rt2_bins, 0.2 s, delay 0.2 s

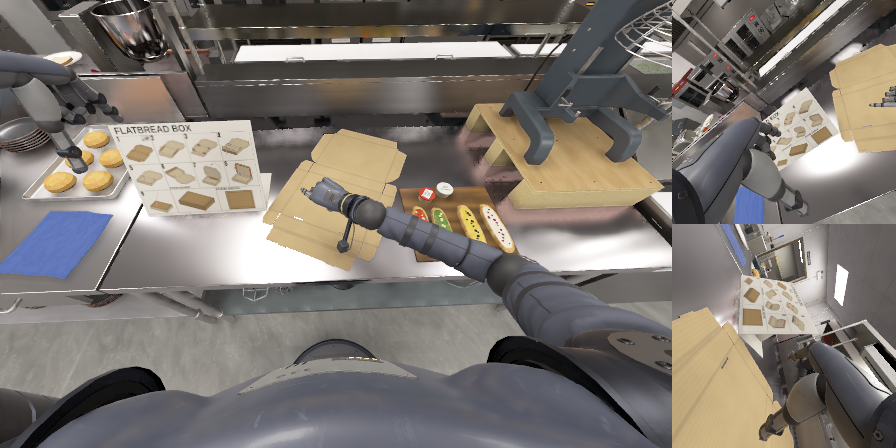R 574 12 127, 65 13 -75, 31 86 42, 72, tips 15 -12 123, 15 106 124, 6 44 74, -10 40 66, -21 39 60. L 445 335 456, 0 0 -100, -100 0 0, 72, tips 15 12 123, 15 -105 124, 6 -44 75, -10 -40 66, -21 -39 60. Base. Head -4 57. Camera 120 -5 676, 54 -4 -84, -7 -100 0

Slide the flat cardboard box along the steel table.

0 114 116 117 128 167 95 65 128 128 128 128 128 128 128 128 128 128 128 128 128 128 128 128 128 128 128 128 128 64 128 128 128 128 128 128 128 128 128 128 128 128 128 128 128 128 128 128 128 128
